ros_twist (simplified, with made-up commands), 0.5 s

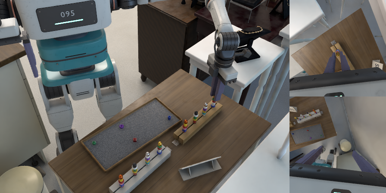R 426 -200 384, 0 0 -100, 0 -100 0, 128. L 424 490 96, 0 0 -100, 100 7 0, 18. Camera 1153 -35 966, -66 21 -72, 30 95 0

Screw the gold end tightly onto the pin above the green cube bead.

right_twist: {linear: {x: 0.000, y: 0.000, z: 0.000}, angular: {x: 0.00, y: 0.00, z: 0.00}}
right_gripper: {position: 0.128}
left_twist: {linear: {x: -0.001, y: 0.000, z: 0.000}, angular: {x: 0.00, y: 0.00, z: -1.20}}
left_gripper: {position: 0.008}
